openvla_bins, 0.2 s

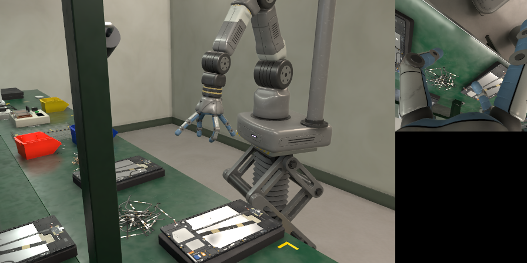R 26 18 1033, -13 97 21, 43 25 -87, 68, tips 0 -46 123, 96 0 108, 0 35 117, -96 0 108. Camera 489, 0 -96 -29

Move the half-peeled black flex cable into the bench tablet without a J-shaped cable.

99 136 148 126 120 134 105 128 132 125 128 128 128 128 123 127 128 128 128
